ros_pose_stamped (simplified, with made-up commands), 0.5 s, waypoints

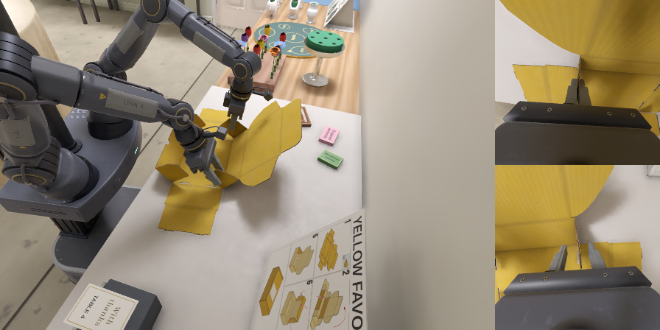R 521 -118 65, 43 0 -90, 0 -100 0, 40. L 529 112 65, -17 0 -99, 0 -100 0, 2. Base. Camera 633 -644 686, -4 68 -73, 99 11 6
right_pose: {position: {x: 0.5211, y: -0.1179, z: 0.0649}, orientation: {x: 0.975, y: -0.001, z: 0.222, w: 0.001}}
right_gripper: {position: 0.0402}
left_pose: {position: {x: 0.5290, y: 0.1122, z: 0.0655}, orientation: {x: -0.996, y: -0.002, z: 0.084, w: 0.000}}
left_gripper: {position: 0.0022}
base: {forward: 0.0000, left: 0.0000, turn_left: 0.000}

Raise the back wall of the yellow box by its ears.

right_pose: {position: {x: 0.4668, y: -0.1182, z: 0.0502}, orientation: {x: 0.973, y: -0.001, z: 0.232, w: 0.001}}
left_pose: {position: {x: 0.5079, y: 0.1126, z: 0.0586}, orientation: {x: -0.995, y: -0.003, z: -0.096, w: 0.000}}
left_gripper: {position: 0.0000}
base: {forward: 0.0000, left: 0.0001, turn_left: 0.000}
